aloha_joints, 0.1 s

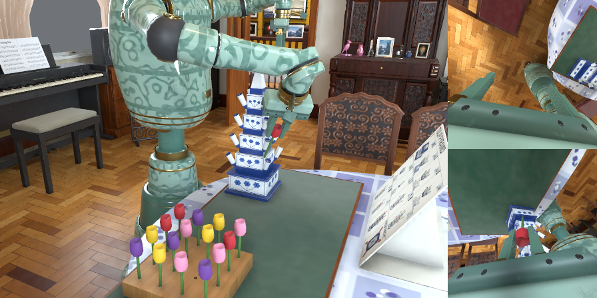R joints 74 59 -84 84 144 -104 -56, 422 -313 277, -30 41 -86, -92 -37 14, 24. L joints 97 76 -83 125 -125 122 -172, 346 340 422, 0 0 -100, 1 -100 0, 110. Torso joints 442. Base. Camera 531 -1237 568, -24 91 -34, 97 26 1
[1.700, 1.332, -1.448, 2.189, -2.177, 2.134, -3.003, 1.00, 1.293, 1.026, -1.458, 1.466, 2.508, -1.814, -0.976, 0.22, 0.442, 0.000, 0.000, 0.000]

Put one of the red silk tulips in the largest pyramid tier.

[1.699, 1.333, -1.447, 2.189, -2.176, 2.133, -3.002, 1.00, 1.266, 0.943, -1.449, 1.464, 2.486, -1.747, -0.948, 0.18, 0.442, 0.000, 0.000, 0.000]
